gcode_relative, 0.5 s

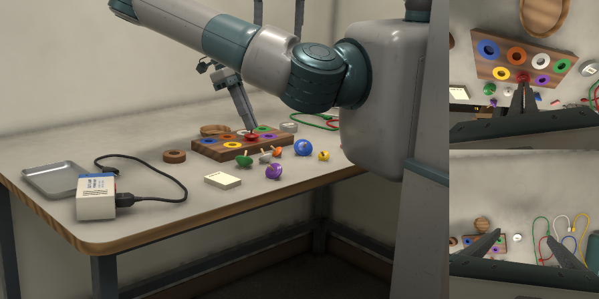R 716 -95 264, 0 0 -100, 0 -100 0, 128. L 500 117 71, -38 -25 -89, 55 -83 0, 5. Camera -816 885 519, 84 -44 -32, -46 -89 1

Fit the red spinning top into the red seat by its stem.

T2 G91 G1 X0.5 Y0.0 Z-0.8 A0.0 B0.1 C-0.1 S27.7
